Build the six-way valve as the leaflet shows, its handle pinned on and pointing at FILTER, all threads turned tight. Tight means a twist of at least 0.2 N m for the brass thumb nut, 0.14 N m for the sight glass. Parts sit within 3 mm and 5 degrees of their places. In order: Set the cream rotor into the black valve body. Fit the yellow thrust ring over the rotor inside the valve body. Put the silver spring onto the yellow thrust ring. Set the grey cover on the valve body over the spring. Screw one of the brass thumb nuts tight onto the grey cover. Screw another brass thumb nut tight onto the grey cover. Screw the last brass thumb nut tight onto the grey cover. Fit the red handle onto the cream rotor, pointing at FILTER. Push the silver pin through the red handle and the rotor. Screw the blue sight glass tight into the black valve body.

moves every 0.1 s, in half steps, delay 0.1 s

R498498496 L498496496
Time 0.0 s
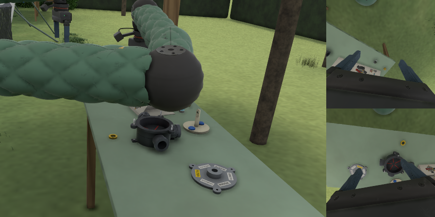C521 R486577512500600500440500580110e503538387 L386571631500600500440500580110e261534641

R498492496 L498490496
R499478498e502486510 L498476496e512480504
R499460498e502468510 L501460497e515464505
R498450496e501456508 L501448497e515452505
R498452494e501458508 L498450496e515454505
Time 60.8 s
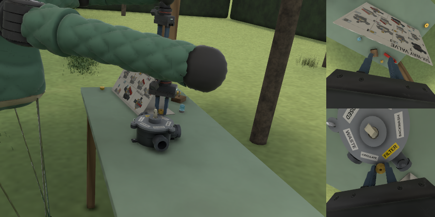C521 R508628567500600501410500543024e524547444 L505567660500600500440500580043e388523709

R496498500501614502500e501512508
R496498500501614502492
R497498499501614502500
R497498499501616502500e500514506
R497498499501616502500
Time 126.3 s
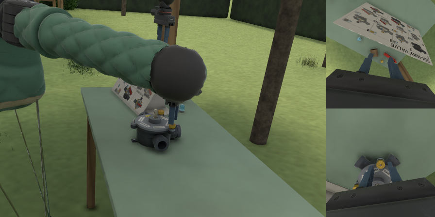C521 R519622534500600500470500405039e506541411 L505567660500600500440500580043e387474693

R508488488 L504510509500492500509
R521478477 L513526521500482500500
R540466460 L524554538500466500500e543536493
R554460448 L534572551500456500500e552550494
R561454438 L539586558500448500500e553582509
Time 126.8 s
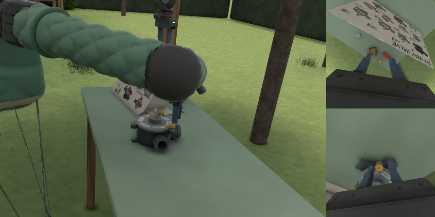C521 R525618528500600500470500405039e501539404 L509575665500600500427500568052e392479693

R558456442 L539588558502448499500e551590509
R551458449499500498500 L538590562501448497500e553586502
R543466457 L539588560501448497500e551598503
R528476467 L539590560500446500500
R515486483 L539590558500448500500
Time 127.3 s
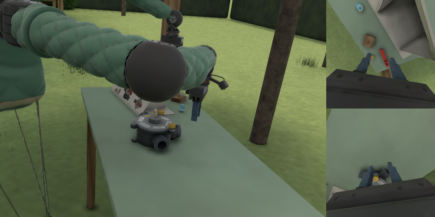C521 R539608514500600500470500405039e494537396 L520599681500600500404500527052e402501696

R505492491 L542590561502446499500
L539588560501448497500e554608485
L539590558501448497500e554616480
R496496502 L534588557502448499500e558608468
L532582547502452499500e560592456
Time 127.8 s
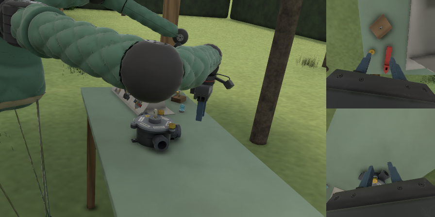C521 R541607512500600500470500405039e493537396 L531624696499600499402499480052e413523692

L525572535501460497500
L515550520501474497500
L505532511502486499500
L499512503502494499500
hold
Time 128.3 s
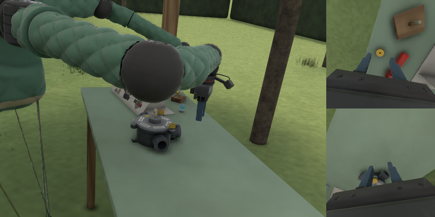C521 R541607513500600500470500405039e493537396 L536639703499600500411499455052e419534688

hold
hold
L497508499
L499522498
L499534498
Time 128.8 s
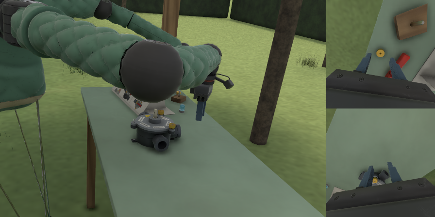C521 R541607513500600500470500405039e493537396 L536640703500600500411500454052e419536688

L499540498499500498500
L498532501e523544476
L498520501e526536474
L497506499
hold
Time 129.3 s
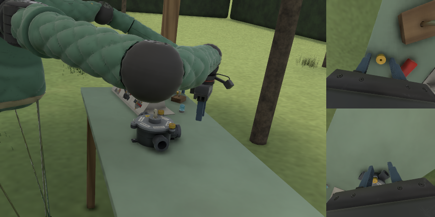C521 R541607513500600500470500405039e493537396 L537649703500600500411500454052e421541686

hold
L496496502500500500460
L496498502500500500460
L496498500500500500460
L496496500500500500460
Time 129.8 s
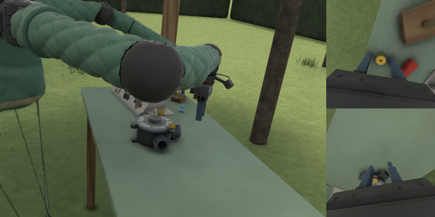C521 R541607513500600500470500405039e493537396 L536649703500600500411500454029e421541686

L496494500500500500471
hold
L497496499
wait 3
L496480502
L496458500500502500500
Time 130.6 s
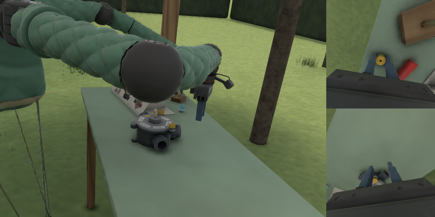C521 R541607513500600500470500405039e493537396 L537648703500600500411500454026e420540686

L497422497500506500500
L499394492500508500500e504452494
L503376481500510500500e503444492
L505376465500510500500e508446488
L512386443500512500500e517448478
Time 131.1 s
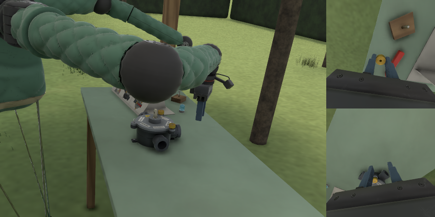C521 R541607512500600500470500405039e493537396 L537622699500600500408500461026e417524689

L517404424500512500500e526456468
L521426403500512500500e534468460
R498496501 L525446391498510501500e542486455
L527466379498510501500e550496447
L527482375500512500500e554500441
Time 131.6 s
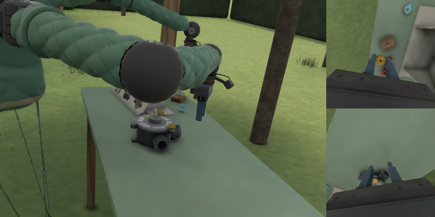C521 R541607513500600500470500405039e493537396 L544605674500600500405500470026e422511682

L528492372500512500500e558508435
L528494372499512498500e559518437
L528496377499510498500e557520434
L526496373499512498500e558518429
L520496373500512500500e557520427
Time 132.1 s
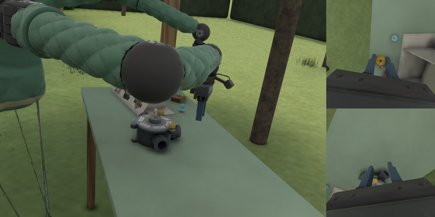C521 R541607513500600500470500405039e493538396 L552605640500600500402500481026e433509668

L513496372500512500500e553520429
L498498373500510500500e545512434
L486496374497510499500e537504442
L467494375497512499500e528496452
L451496380500512500500e520494459
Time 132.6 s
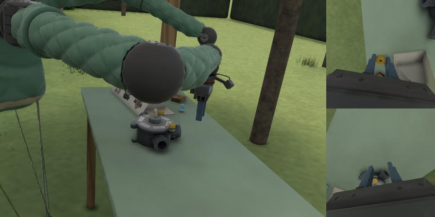C521 R541607513500600500470500405039e493537396 L551605607500600500400500491026e440506655

L434496386500512500500e513488469
L422496398500512500500e508484477
L410494405498512501500e501480487
L403496414498510501500e501480487
L394496415500510500500e499478487
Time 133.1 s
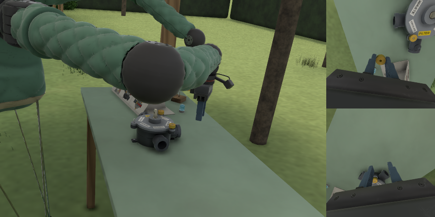C521 R541607513500600500470500405039e493537396 L531605580501600500400501501026e439496652

L394496420500510500500e502480484
L393496418498512501500e504480479
L396498419499512503500e507482474
L397498421501512502500
L393498418500512500500
